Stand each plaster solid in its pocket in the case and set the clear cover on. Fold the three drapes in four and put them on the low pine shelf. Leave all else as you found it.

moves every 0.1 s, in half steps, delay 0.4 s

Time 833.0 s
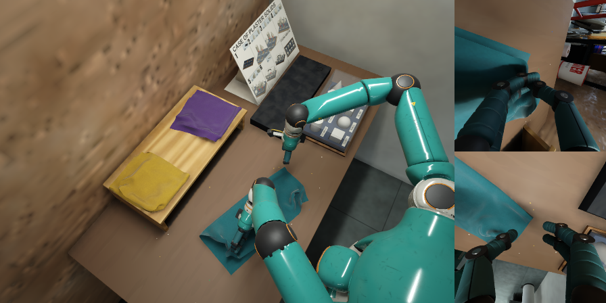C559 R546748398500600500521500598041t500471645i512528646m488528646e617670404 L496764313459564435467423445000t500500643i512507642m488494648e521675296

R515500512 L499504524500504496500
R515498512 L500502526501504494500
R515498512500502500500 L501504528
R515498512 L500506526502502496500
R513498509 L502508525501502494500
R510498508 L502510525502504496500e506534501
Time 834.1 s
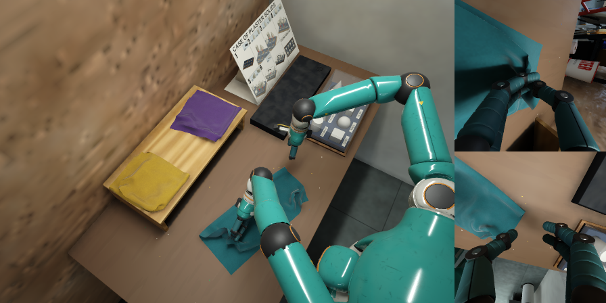C559 R552747402500600500521500598041t500471645i512528646m488528646e623669404 L497766324461568438460427445000t500500643i512507642m488494648e525685298

L500504507e507512500
Le502504499
R500498500
hold
hold
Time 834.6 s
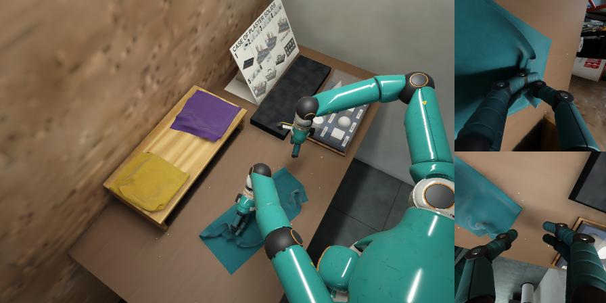C559 R554746404500600500521500598041t500471645i512528646m488528646e626668404 L497769330463571440456429444000t500500643i512507642m488494648e528694298

hold
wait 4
L501504497502500499500
L500508496
L500510493503498501500
L501512490
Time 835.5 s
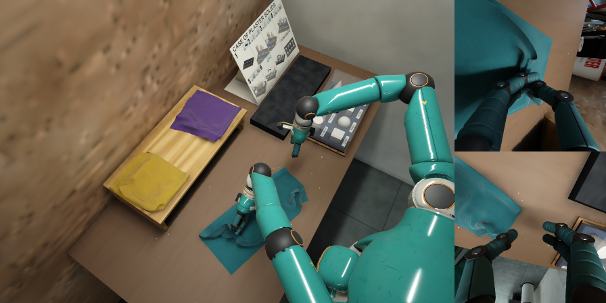C559 R554746404500600500521500598041t500471645i512528646m488528646e626668404 L497769330463571440456429444000t500500643i512507642m488494648e529695298

L498512489
L498512489503500501500
L499510487504498500500
L498504485504498500500
L499504484503498498500
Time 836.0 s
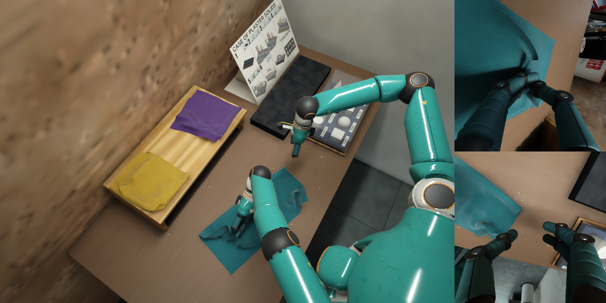C559 R554746404500600500521500598041t500471645i512528646m488528646e626668404 L497771328463571441457430443000t500500643i512507642m488494648e526693298

L499502484503498498500
L499502484504498500500
L498502482506498498500
L498502482
L499500484503498498500
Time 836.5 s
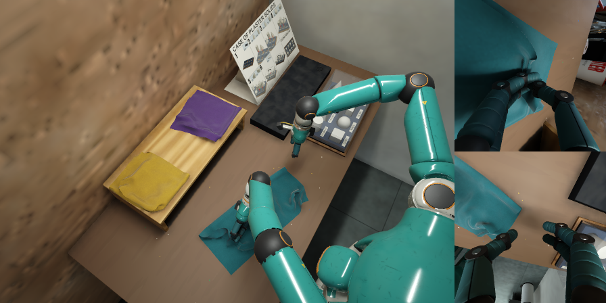C559 R554746404500600500521500598041t500471645i512528646m488528646e626668404 L497773325464573442458432440000t500500643i512507642m488494648e521689296

L500500486
L498500489503500501500
L500502496502500499500
hold
L500500500
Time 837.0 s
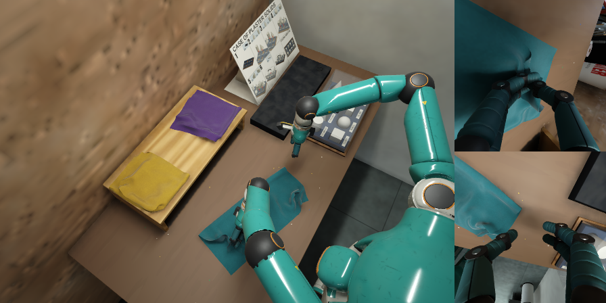C559 R554746404500600500521500598041t500471645i512528646m488528646e626668404 L496774320466576445458435437000t500500643i512507642m488494648e515683293

hold
hold
L500500496
L500500493
L498500489501498502500
L499500487
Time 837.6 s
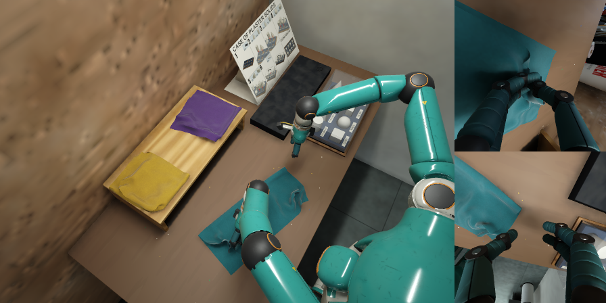C559 R554746404500600500521500598041t500471645i512528646m488528646e626668404 L496774319466577446458436436000t500500643i512507642m488494648e513681292

L499498484
L499498484499500503500
L499500484
L499502484501498502500
L499500484
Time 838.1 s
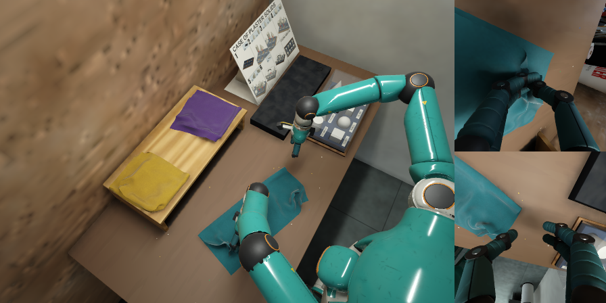C559 R554746404500600500521500598041t500471645i512528646m488528646e626668404 L496774316466577446459436435000t500500643i512507642m488494648e512680291

L499500484500498500500
L500500488
L500500493
hold
L499500498
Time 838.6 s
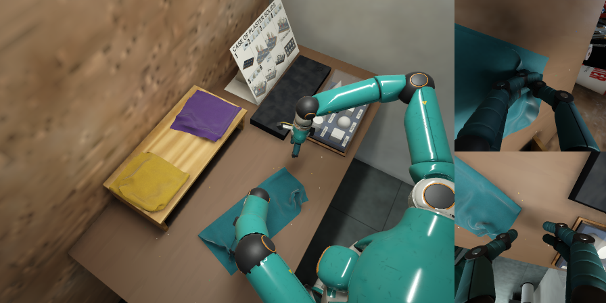C559 R554746404500600500521500598041t500471645i512528646m488528646e626668404 L496774311465577446460436434000t500500643i512507642m488494648e510677289

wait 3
Lt500484490i500505496m500520489
Lt500501498i500489502m500503496
Lt500519502i500476504m500484499
Lt500526503i500472505m500483499
Lt500528504m500476499
Lt500520502i500477504m500484500
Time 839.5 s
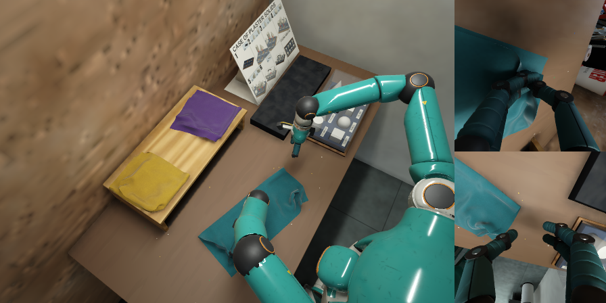C559 R554746404500600500521500598041t500471645i512528646m488528646e626668404 L496774310466577445461436434000t500500643i512506642m488494648e509676288

Lt500508500i500486501m500484501
L503504501500500500500i500486501m500486501
Li500485501m500485501
Li500485502m500485502
Li500484502m500485502
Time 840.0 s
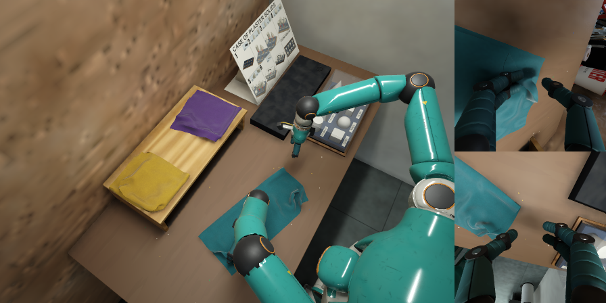C559 R554746404500600500521500598041t500471645i512528646m488528646e626668404 L496773310466576445461436434032t500529646i512481646m488478645e509676288

Li500484503m500485503
Li500484503
Li500483503m500485503
L504508502502500499500i500482503m500485503
L505504504503500498500m500485503
L507496507508500495500i500482502m500485503
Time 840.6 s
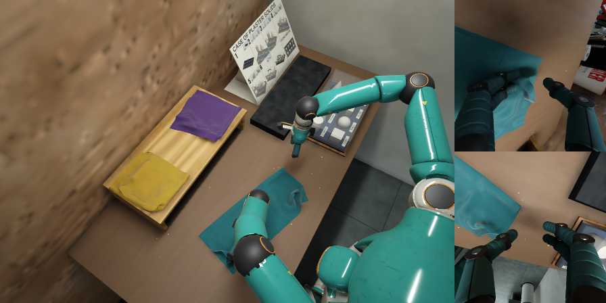C559 R554746404500600500521500598041t500471645i512528646m488528646e626668404 L496772309465576445461435434038t500530646i512476645m488474645e509675288

L508488509513500491500i500483502
L505480508519500488500
L503476508520500487500i500493500m500495500
L502474506520502487500i500505500m500508499
L501478502519504485500i500512499m500512498
